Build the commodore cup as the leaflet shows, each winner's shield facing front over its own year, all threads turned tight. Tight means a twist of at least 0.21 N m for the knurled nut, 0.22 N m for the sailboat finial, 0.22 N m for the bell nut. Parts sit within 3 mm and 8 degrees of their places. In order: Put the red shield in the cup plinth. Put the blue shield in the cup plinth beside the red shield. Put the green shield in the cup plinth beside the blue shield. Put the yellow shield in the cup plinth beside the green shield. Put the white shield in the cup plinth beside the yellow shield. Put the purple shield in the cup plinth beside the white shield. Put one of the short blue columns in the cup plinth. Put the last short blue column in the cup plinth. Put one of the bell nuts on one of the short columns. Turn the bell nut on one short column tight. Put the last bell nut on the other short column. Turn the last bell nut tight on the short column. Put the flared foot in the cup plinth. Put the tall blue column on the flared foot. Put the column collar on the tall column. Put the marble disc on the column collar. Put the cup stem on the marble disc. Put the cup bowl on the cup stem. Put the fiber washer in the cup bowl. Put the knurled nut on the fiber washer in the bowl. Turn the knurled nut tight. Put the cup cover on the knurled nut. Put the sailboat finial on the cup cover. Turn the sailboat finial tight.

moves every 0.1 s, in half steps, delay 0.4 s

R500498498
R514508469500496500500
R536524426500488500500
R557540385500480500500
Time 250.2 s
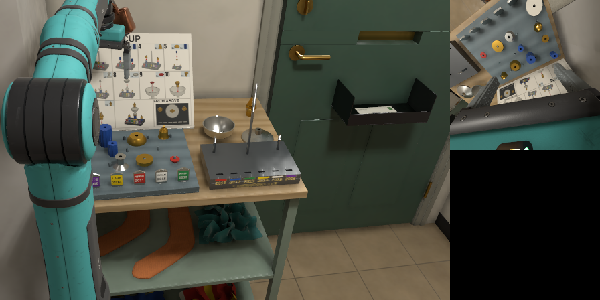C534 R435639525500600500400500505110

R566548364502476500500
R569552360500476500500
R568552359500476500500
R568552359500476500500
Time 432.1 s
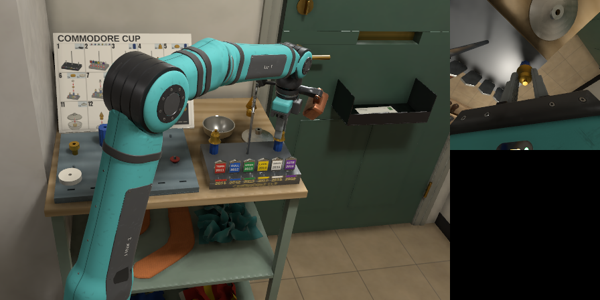C534 R558682536500600500539500592026

hold
hold
hold
hold
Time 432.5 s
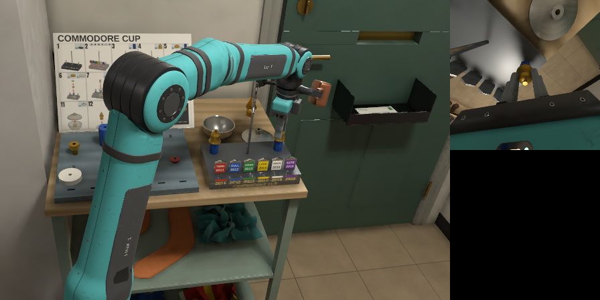C534 R558682536500600500539500592026

hold
hold
hold
R499496498502500499515
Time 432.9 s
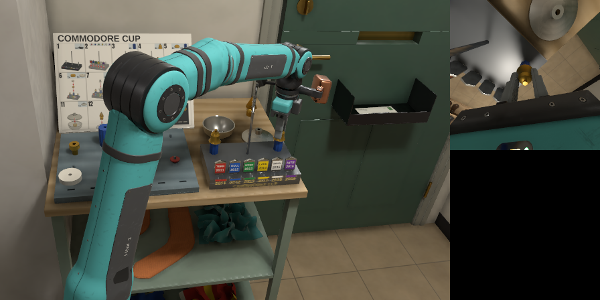C534 R558682536500600500539500592026

hold
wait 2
R497488499
R497462497
R492434501
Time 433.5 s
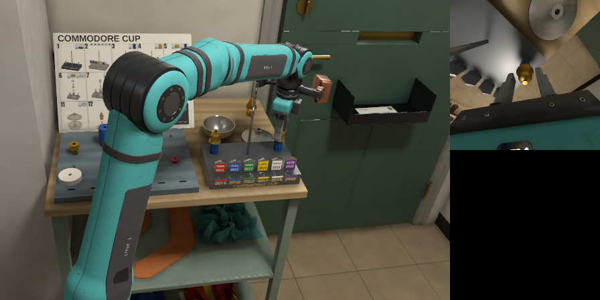C534 R559682536500600501539499592041

R477420512501500502503
R454426530502500506509
R417452556502500510500
R387474574504500512506
R363490579505498513500
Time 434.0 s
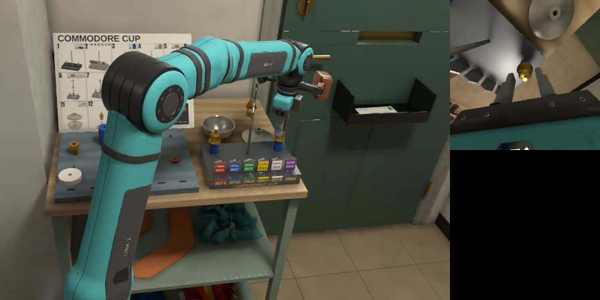C534 R558676536500600501539499592041

R352494572507498513504
R345496556507498515500
R339496539506498514504
R333498523506498515500
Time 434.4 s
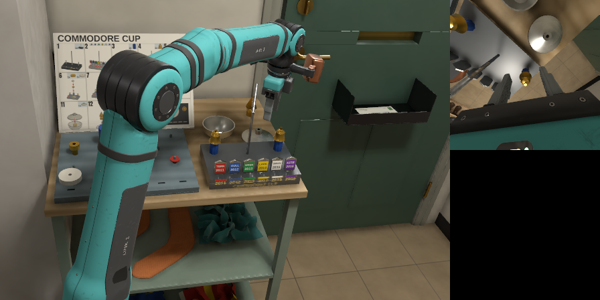C534 R545669546495600502539500592056

R328498513507500515505
R328496506507500516500
R327496499507500517500
R332496487506498516500
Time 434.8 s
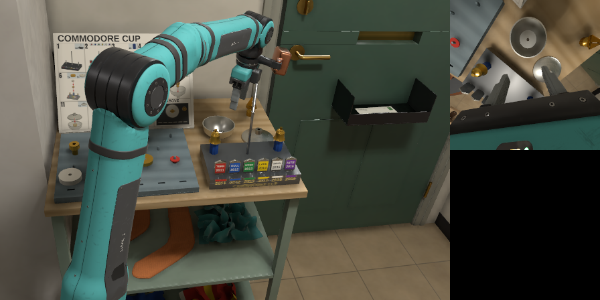C534 R520668555488599505538500593064

R336496472507498515500
R341496453506498514500
R349500437506498516503
R362510429505498515500
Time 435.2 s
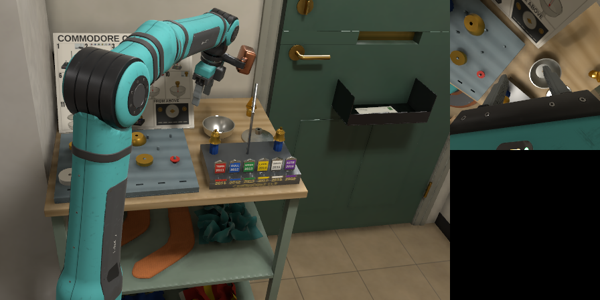C534 R492668556480598508538500593069

R381532432505500515500
R415568450506500515500
R448600469506498515500
R475614485505498513500
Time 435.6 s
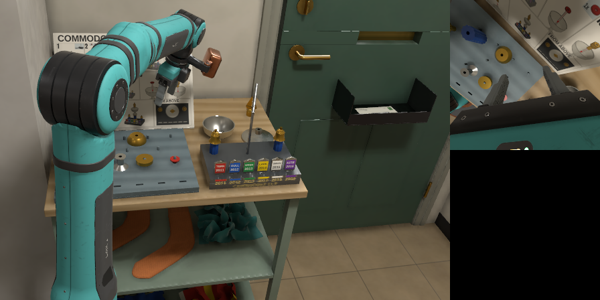C534 R466668549473595511537500593072

R491602493
R498566496502500504500
R500530496
hold
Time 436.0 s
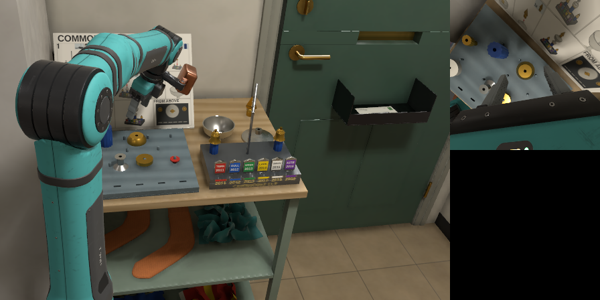C534 R452680542465593514536500593072

hold
hold
hold
hold
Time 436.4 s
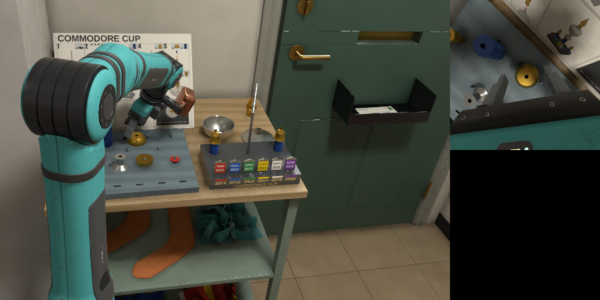C534 R451691541462591515536500593072

R500498498
hold
R502498498
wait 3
R500526498
R500548498
R500550498
